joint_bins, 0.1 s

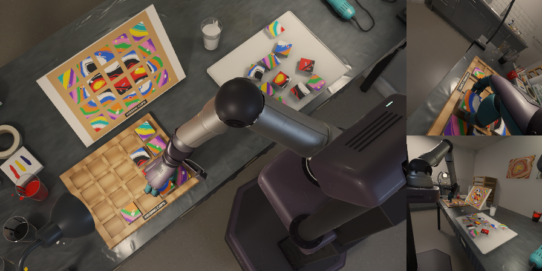R joints -52 49 -3 110 -80 -29 37, 286 406 58, 0 -1 -100, -14 99 -1, 45, tips 14 16 125, 24 76 126, 6 76 125, -10 43 56, -22 42 51. Torso joints 709. Base. Camera -64 463 1448, 29 -17 -94, -51 -86 0

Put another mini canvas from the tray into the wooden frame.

128 130 128 127 130 128 126 81 128 128 128 128 128 128 128 128 128 128 128 128 128 128 128 128 128 128 128
